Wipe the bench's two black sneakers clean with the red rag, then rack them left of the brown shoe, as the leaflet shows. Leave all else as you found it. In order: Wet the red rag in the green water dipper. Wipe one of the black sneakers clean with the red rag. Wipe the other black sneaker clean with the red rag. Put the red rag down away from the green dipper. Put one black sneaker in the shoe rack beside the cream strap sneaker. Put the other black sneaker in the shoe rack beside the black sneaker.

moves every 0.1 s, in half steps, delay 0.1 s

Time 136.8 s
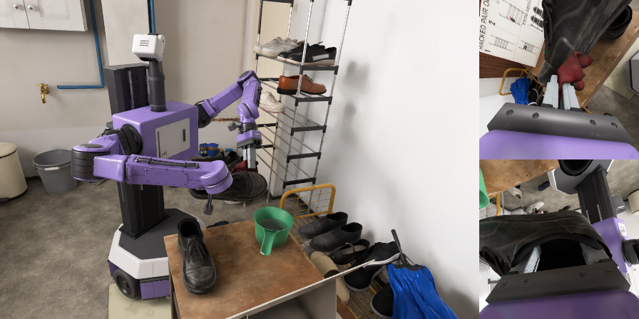C525 R482626465484558580402500480077e409591423 L522620485508580441445553564011e519564600

L456498499
L379486494
L350490484
L350504470e448440456
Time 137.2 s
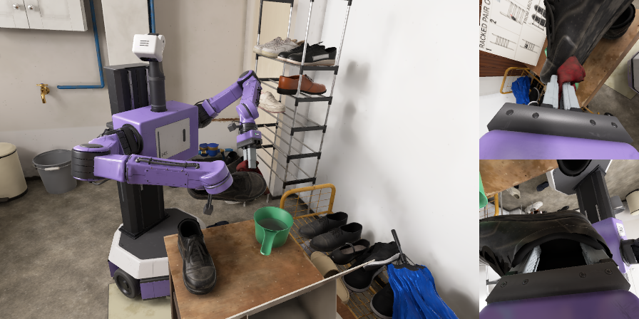C525 R481625465483558579402500479077e409591423 L515619485510580441445554563011e519564600

L351512460e441442439
L348512457e434444429
L346510456e429450425
L344508457e419454422
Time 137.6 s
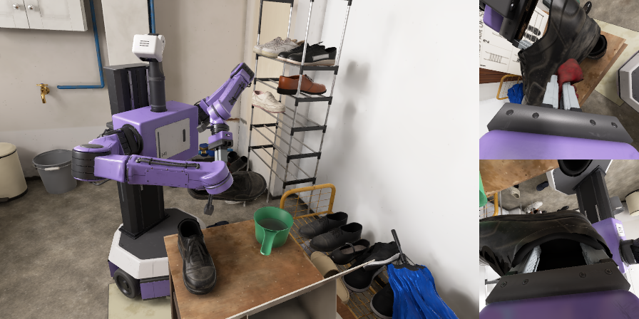C525 R482626465482558579402500478077e410591423 L489620479510580441444554564011e510555589

R506498501 L346510456e415462420
L368520453e419474422
L406526453
L475510474
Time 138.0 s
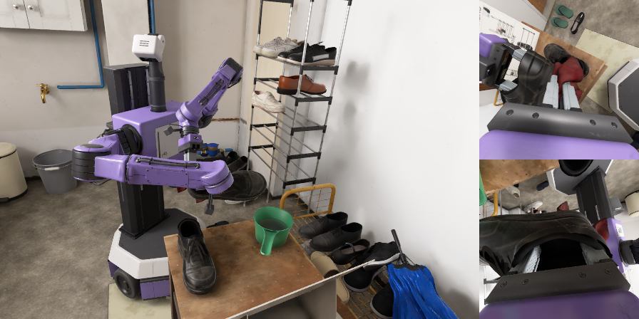C525 R482625465482558579403501478077e410591423 L464622472511580441445554564011e497549574

L539486500
L599474526
L635478540
L658486541
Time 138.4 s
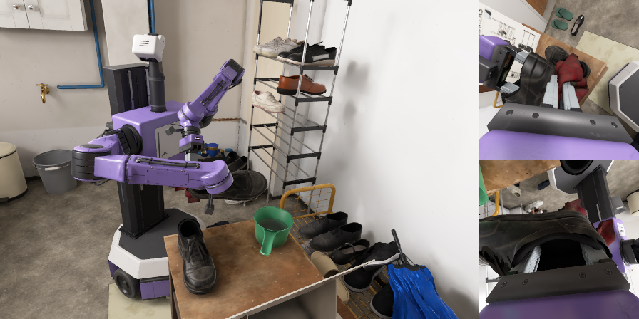C525 R482625465484558580402501479076e410591423 L469620472508580440445553564011e498550574

R497502499502498499500 L664492540e557526589
R500500500 L660492538e548528583
R500500500501498497500 L657490537e540530579
L654494532
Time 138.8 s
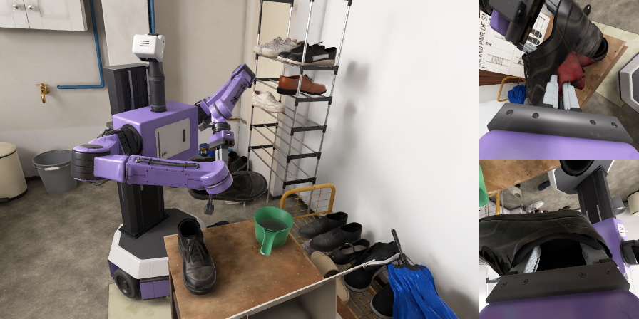C525 R482625465484558580402501479077e409591423 L497618479509580440445554564011e511556589

R502500499 L651500524
L650510513
L636518503
L555504491
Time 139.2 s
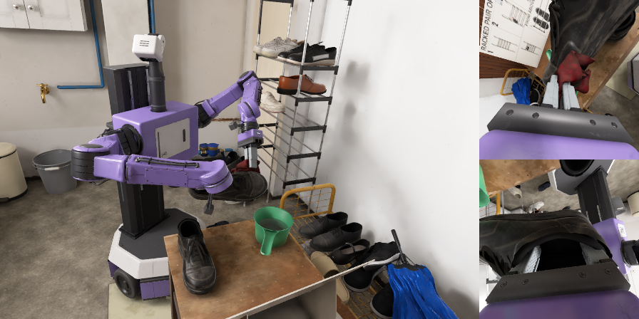C525 R482625465484559579402501479077e409591423 L523618483509580441445553564011e519564598

L456484482
L380476474
R502498499501498494500 L352488473e450440474
L351506472500502500500e447442462
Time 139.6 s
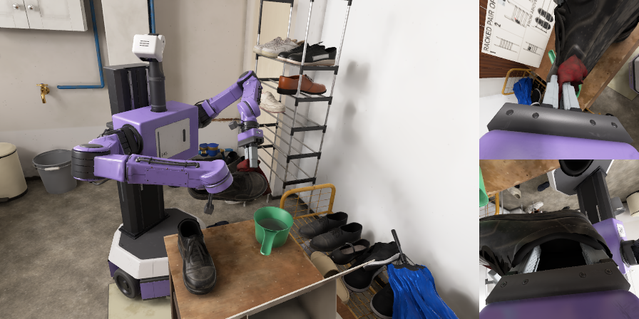C525 R482625465483559579402501479077e409591423 L516616480510580441445554563011e518564596

L352514469
R504500499502500496500 L346514468
L345514466
R503500498502500496500 L346518461
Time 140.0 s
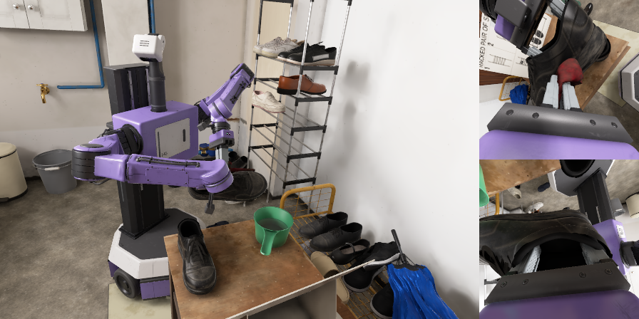C525 R482626465483559579402502478077e410591423 L490617475510580441445554564011e510555587

R504498499 L353522453e418466421
L381530451e425478423
L418530455e441488439
L475506478e476494483
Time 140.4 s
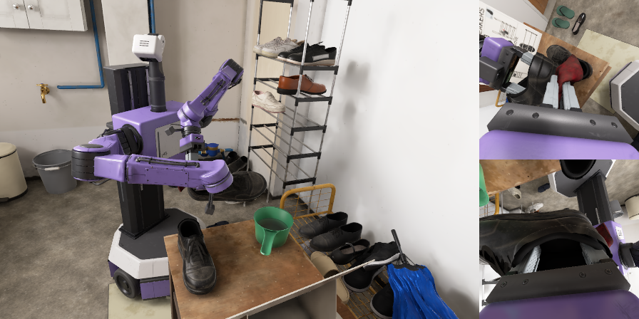C525 R482626464483560578403503477077e409591423 L466621468510580441445554564011e497550573

R506498501502502499500 L523476506e508494529
L581464529e542500568
L627474539e563510583
L656486535e568522584
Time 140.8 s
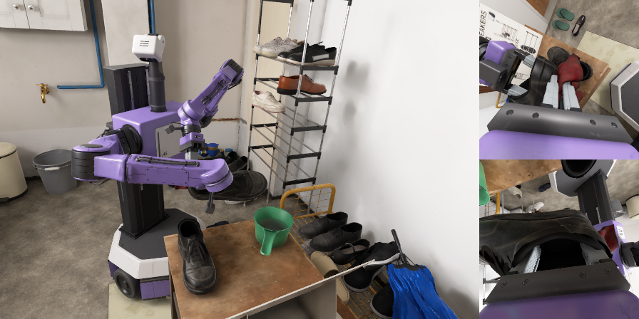C525 R482625465484560578403503478077e409591423 L470618469509580440445554564011e498550573

L667492530e564528578
R502502499501500497500 L665488527e555532572
L661484529e548534569
L655488527e539534560
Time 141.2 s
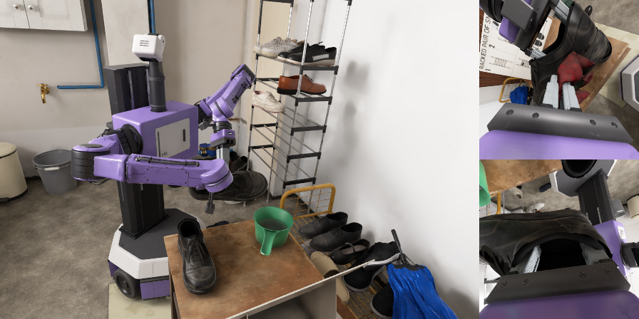C525 R482626465485560578402503478077e409591423 L498615475509580441445554564011e511556586

L650498523e534534549
L645510516e531534534
L634518511e526534523
L592518507
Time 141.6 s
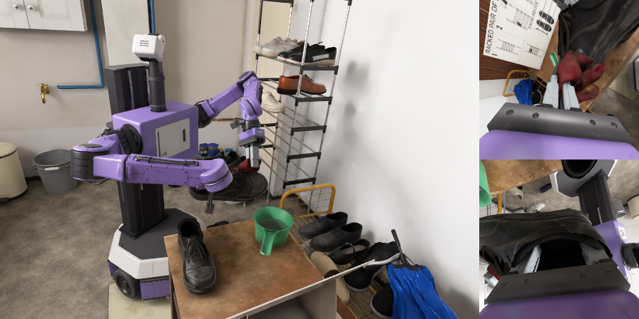C525 R482626465485561578402503479077e409591423 L523615479509580441445554564011e518564593

L547512501
L512504499
hold
hold
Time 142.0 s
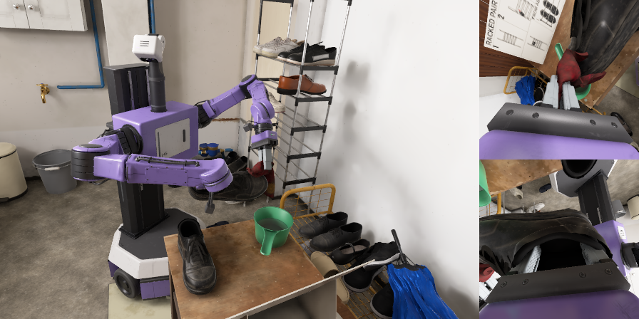C525 R482626465485560578402503478077e409591423 L532616479509580441445554564011e521568594

hold
hold
hold
hold
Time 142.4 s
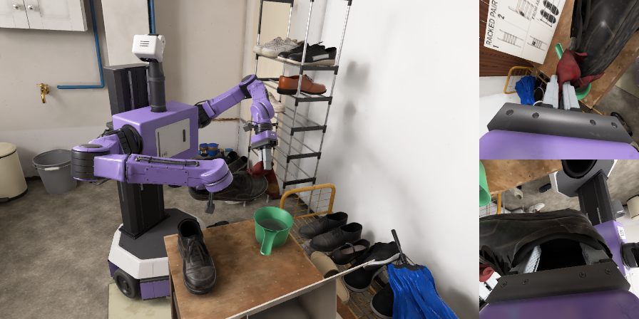C525 R482626465484560578402503478077e409591423 L532617480509580441445554564011e521568594

R502498499505498497500 L455488488
R503496501508498497500 L408476476
R500496500510498498500 L366476471
R500496500 L357488473
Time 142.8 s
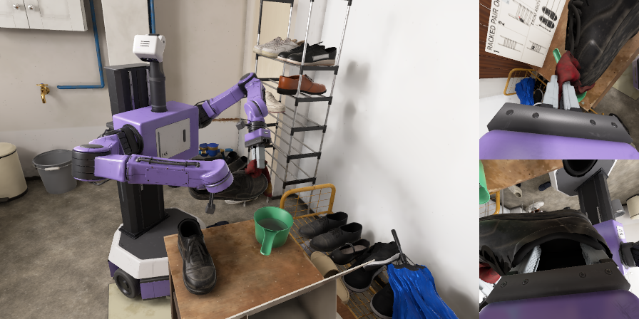C525 R482625465484559579403504477077e409591423 L523614477510580441445554564011e519566593

L356506475501502502500
L354518475e445450460
R506498498502500496500 L349520476
L346518475
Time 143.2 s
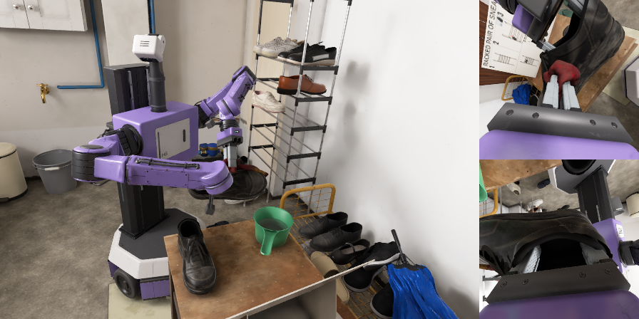C525 R482625465483557580403504477077e409592423 L497614473510580441445554564011e512558586

R504498499 L345514469
L346518461
L368526450
L407530450e434488434
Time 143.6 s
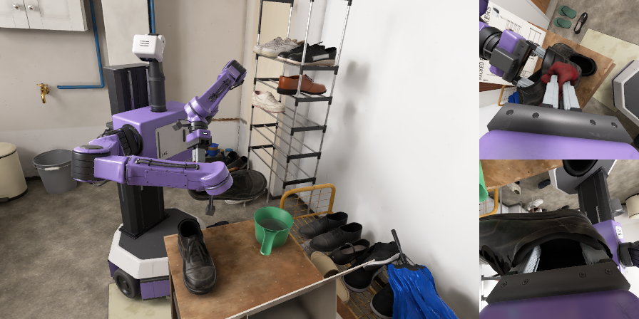C525 R482625465483557580403505476077e409592423 L470616468510580441445554564011e500551576

L472508473
R506500501499502498500 L532480504
L594470530
L637480539
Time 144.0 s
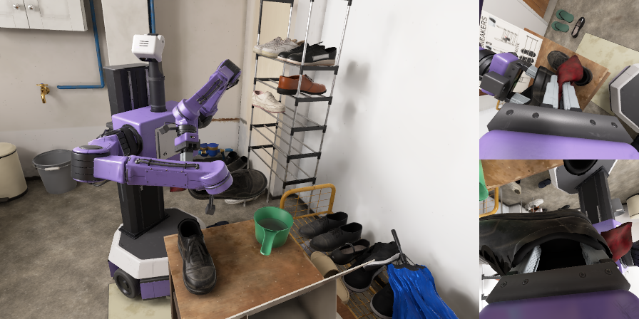C525 R482625465484558580403505477077e409591423 L466616465509580441446554565011e495550569

L655492534
L660496523
L655492517
L652490516e538526551
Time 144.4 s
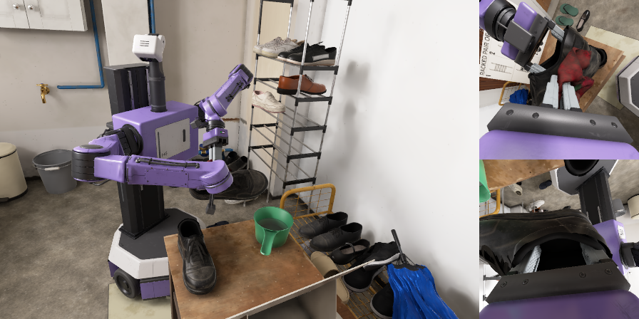C525 R483625465485558580403505478077e409591423 L491614471508580441445553565011e508555581

L651492517e534526549
L650502520e532528543
R502500499501496494500 L647518519
L630528515
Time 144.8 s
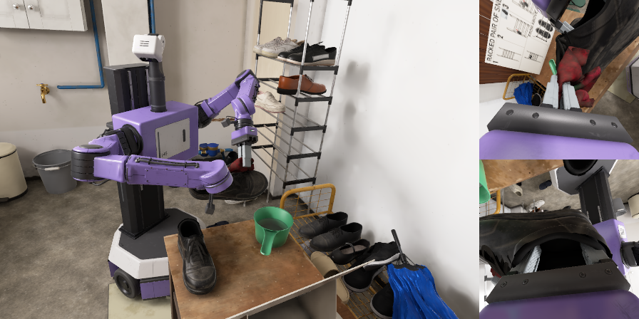C525 R483625465485558580402504478077e409591423 L516612474508580441445553565011e516562588

L548514496
L454492476
L381478466
L356480468
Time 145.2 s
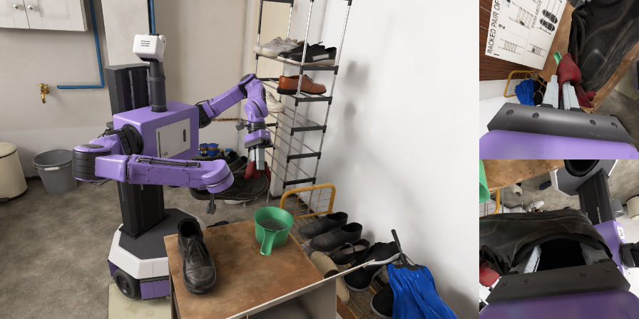C525 R483625465484559579403505477077e409591423 L522613473509580441445553564011e519566589

L356496475e446446474
R504500499501500497500 L358508482e445450473
L356514485e442454469
L353516485e438458463
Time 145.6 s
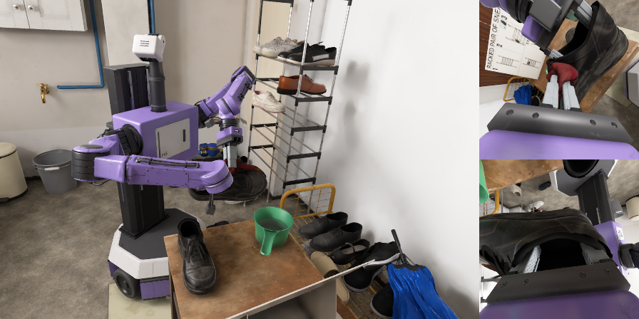C525 R482626465484559579403505476077e409591423 L497612469510580441445554564011e511558583

L348516474e427460448
R507494503502500496500 L345516462e420466434
L367524451e425480428
L405532454e442494438
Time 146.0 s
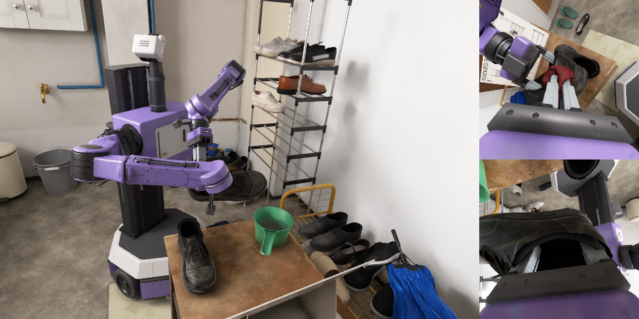C525 R482626465484560579403506476077e409591423 L472613465510580441445554564011e500551574

R507496503 L475514474e480500478
R506498501500502500500 L538488503499502503500e516498523
R506500501 L597474528e548500562
L628484540e561508577
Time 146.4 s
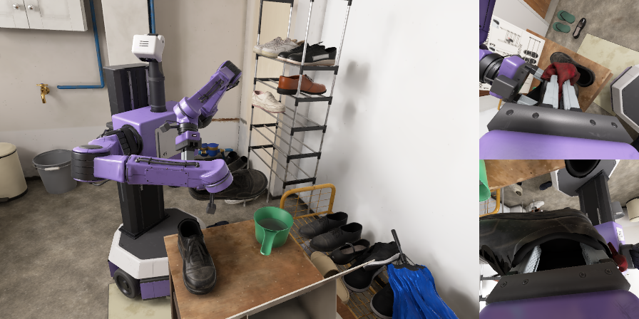C525 R483625465485559579403507476077e409591423 L467614462509580441446553565011e495551567

R502502499501500497500 L639494532e558516569
R502500499 L637498519e550520555
L632498511e541520545
L626498513e537520543
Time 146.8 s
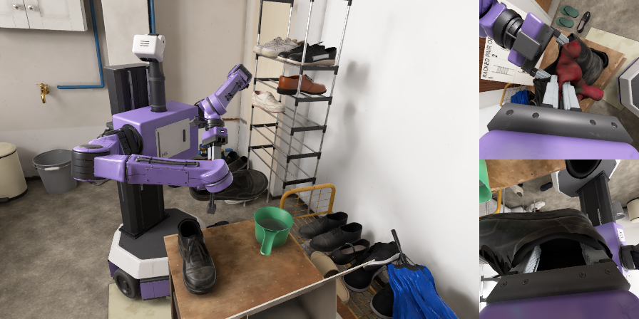C525 R483625465485560579403507476077e409591423 L490611467507580441446553565011e507555578

L629504520e535524544
L634510524e536528545
L648520527e537534547
R502498499501498494500 L638522526
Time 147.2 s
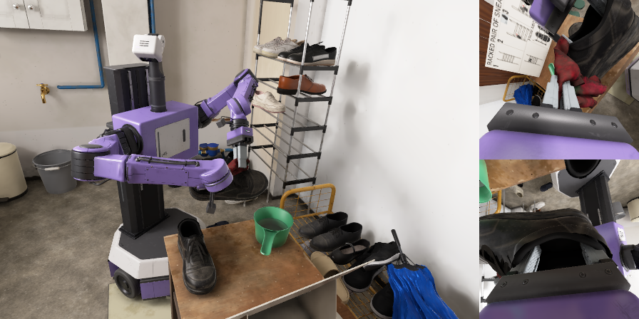C525 R483625465485560578403506477077e409591423 L512612471508580441446553565011e515561585

L549510507
L438492484
L363484468
R499500496502500496500 L351488467
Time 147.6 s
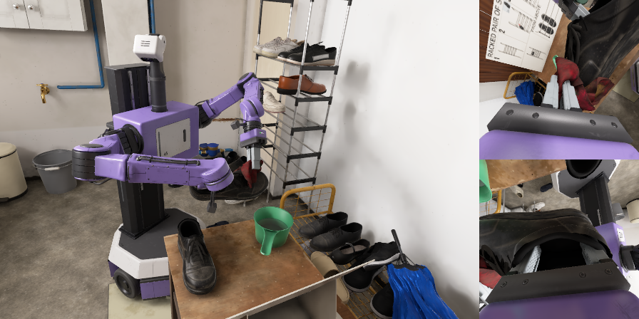C525 R483625465485561578403507476077e409591423 L517612472508580441445553565011e518565587

R503500498 L371496472
L384502476499502503500
L388506483e449462472
L383512486e445462473
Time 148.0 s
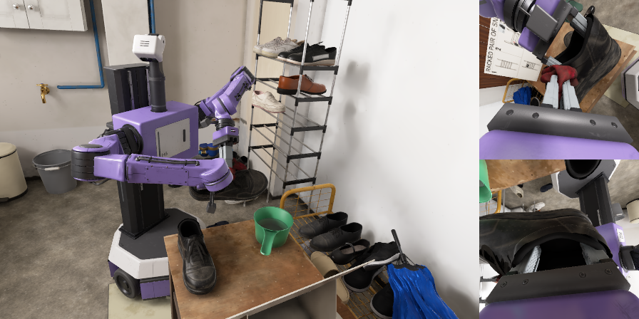C525 R483625465485561578403507476077e409591423 L495611467509580441446553565011e510557580

R504498499501500497500 L372514477e435462460
R506498501 L367512463e428470443
R506498501501500497500 L379516452e430480434
L404524452e439490440
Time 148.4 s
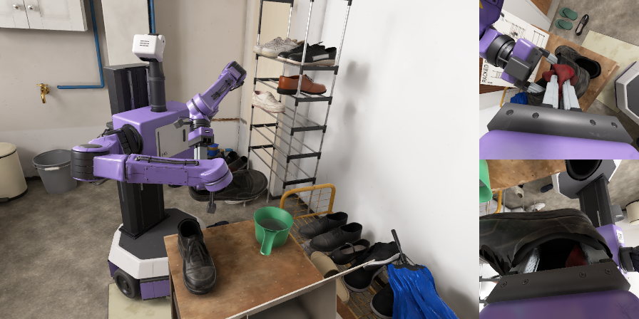C525 R483626465485561578403508475077e409591423 L473612463509580441446554565011e500552573

L444522466e458496461
L477510482
hold
hold
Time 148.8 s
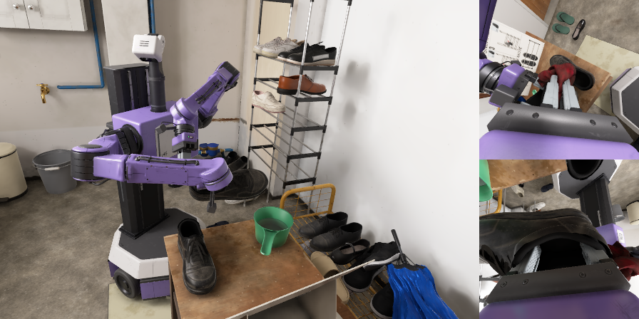C525 R483625465485561578403508476077e409591423 L463615458508581441446553565011e493552564

hold
hold
hold
hold
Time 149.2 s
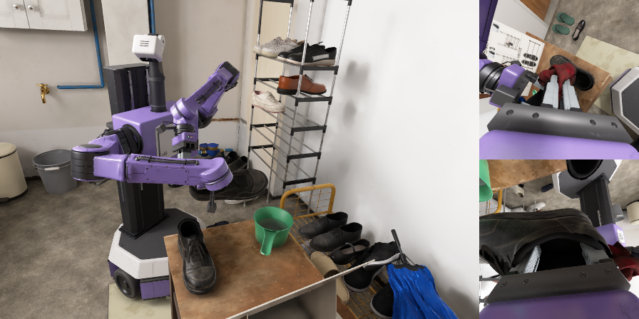C525 R483625465485561578403508476077e409591423 L463615458508580441446553565011e493552564

hold
R504500499499500496500 L519502524
R504500499501500494500 L543502548501502502500
R506500498500498493500 L589500562
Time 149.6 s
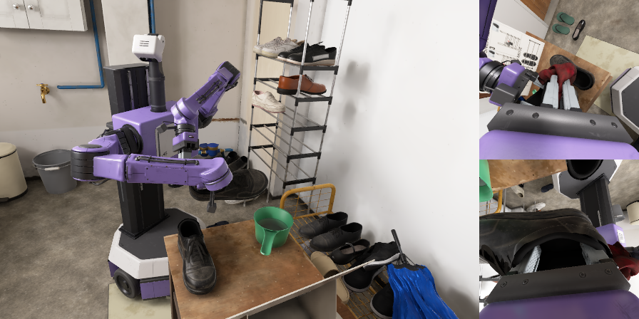C525 R483625465486562577403509476077e409591423 L464615460508580441446553565011e494552565

R507500500500498493500 L628496558
R506502498497498492500 L651496539
R506502498495498493500 L655496524503500501500e556526566
R504500499494498492500 L651492517e545526554
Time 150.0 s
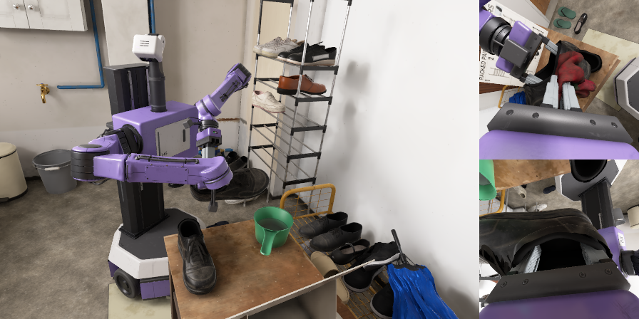C525 R484626465487563576404511475077e409591423 L485613469506580441446552566011e506554578

R504500499494498492500 L648486517502502499500e540526550
R504500499493498490500 L647488522
R504502499496496491500 L649496526
R504500499495496489500 L648508527
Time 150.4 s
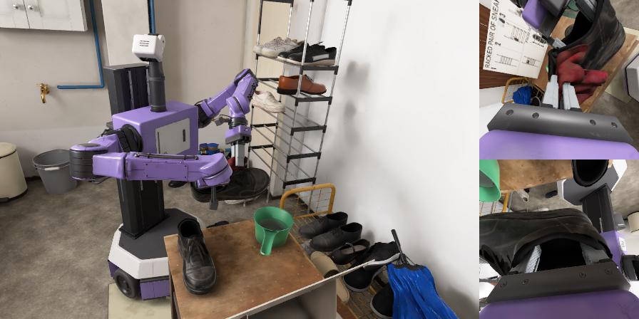C525 R484626465490567573404513474077e408590423 L510611473505581441447552567011e515561586

R506502498495496489500 L632514523502502499500
R508502497489496484500 L565506509
R512504496484496480500 L485492493503504501500
R514504495480496475500e475500495 L415486479503506501500
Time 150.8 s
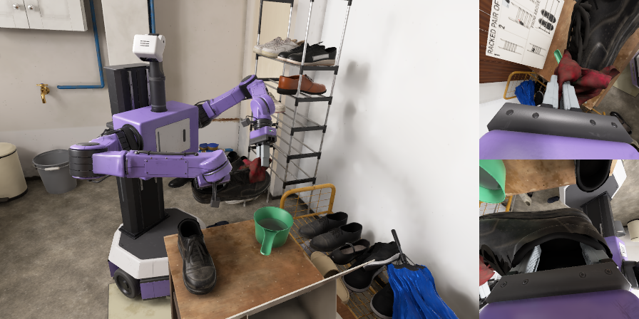C525 R486627465492572569406517472077e408590423 L529612476504581442447551568011e521568591

R513504494480496475500 L381492473504506502500
R517506493480496475500 L371506472502506503500
R517504493478496476500 L385514475502506503500
R517502496484496480500 L459506490e484484494
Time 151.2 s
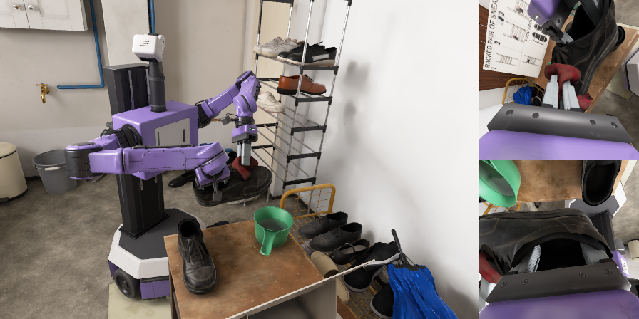C525 R488628464501581558409525467077e406590423 L509610472503582443449550570011e517563586

R513496498490498485500 L545496505e504502517
R513496501495498489500 L614488523501504504500
R510498500495496489500 L640490537
R506500498495496489500 L632494543
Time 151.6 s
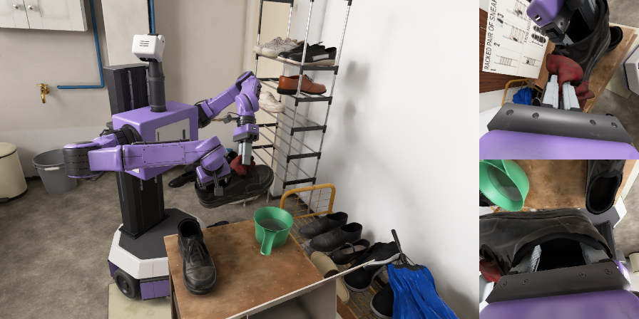C525 R489628464506586551411528464077e405589423 L515609474500582443450549571011e517563586

R505500497495498489500 L607498535502502499500
R506500498496498491500 L540498509
R508502497496498491500 L470498482
R507500495496498491500 L408502459502502499500
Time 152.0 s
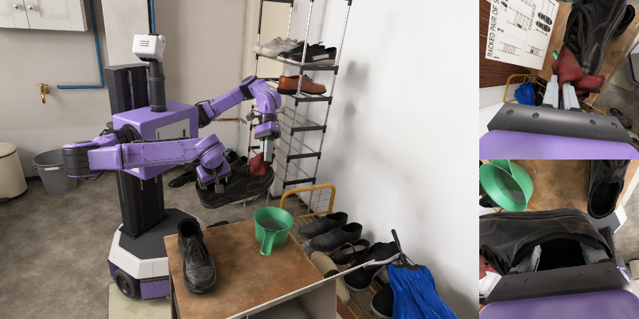C525 R490628463509587548413530461077e404589423 L530608478499583444451549572011e521569591

R505500494495498489500 L380508454
R507500495495498489500 L373514454501504502500e465462463
R509500499493498490500 L387512459
R509498499496500491500 L460506481
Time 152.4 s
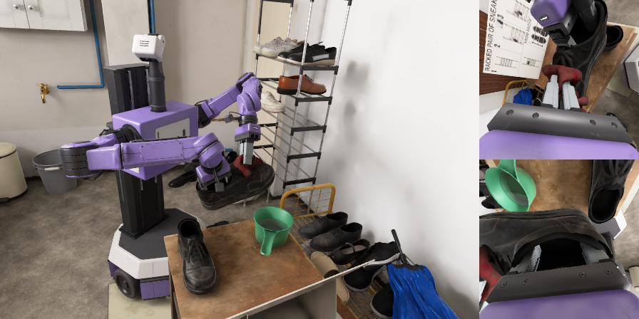C525 R491629463512589544415532459077e404589423 L511608471500583444452549573011e517564585

R510494500496500491500 L545500505501504502500
R510494500496498491500 L612494532
R510496500493498490500 L635490547
R508500497495498489500 L627490553501502502500
